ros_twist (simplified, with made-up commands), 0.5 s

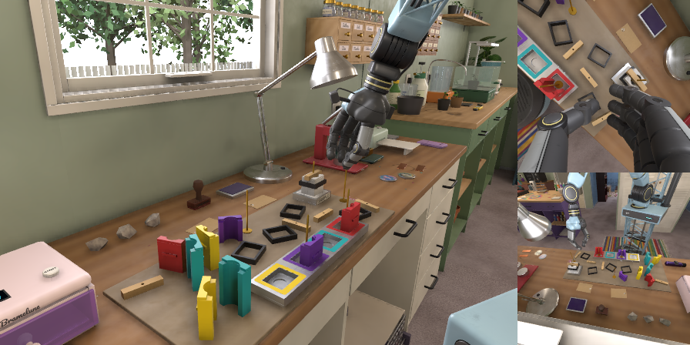R 746 -113 160, 22 20 -95, 94 -31 15, 14, tips 0 -20 176, 30 17 178, 0 17 178, -30 17 178. Camera 32 463 415, 86 -40 -32, -42 -91 1

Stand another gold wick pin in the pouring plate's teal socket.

twist: {linear: {x: 0.095, y: -0.095, z: -0.042}, angular: {x: -0.01, y: 0.00, z: -0.33}}
gripper: {position: 0.014}
thumb: {thumb_x: 0.000, thumb_y: 0.000, thumb_z: 0.000}
index: {index_x: 0.000, index_y: 0.000, index_z: 0.000}
middle: {middle_x: 0.000, middle_y: 0.000, middle_z: 0.000}
ring: {ring_x: 0.000, ring_y: 0.000, ring_z: 0.000}
